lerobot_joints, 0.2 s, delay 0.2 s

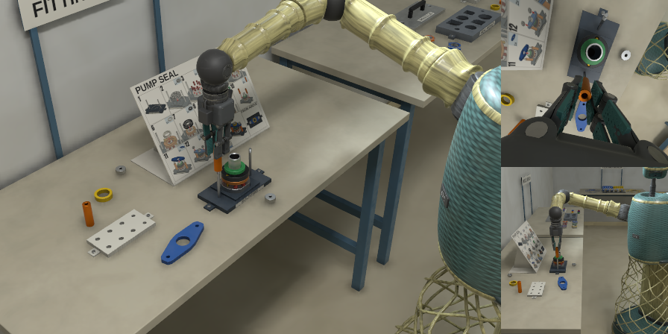R joints 111 49 73 105 103 85 2, 733 -228 179, 0 1 -100, -77 63 0, 18. Torso joints 621. Base. Camera 632 1157 1112, 1 -81 -58, -100 -1 0
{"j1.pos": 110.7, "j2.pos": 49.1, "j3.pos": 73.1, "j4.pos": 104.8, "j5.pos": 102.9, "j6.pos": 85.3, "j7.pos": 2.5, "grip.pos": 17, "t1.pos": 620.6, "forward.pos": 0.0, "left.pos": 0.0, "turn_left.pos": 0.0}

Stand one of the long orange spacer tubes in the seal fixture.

{"j1.pos": 110.5, "j2.pos": 49.2, "j3.pos": 72.8, "j4.pos": 105.0, "j5.pos": 102.6, "j6.pos": 84.9, "j7.pos": 2.5, "grip.pos": 10, "t1.pos": 620.6, "forward.pos": 0.0, "left.pos": 0.0, "turn_left.pos": 0.0}
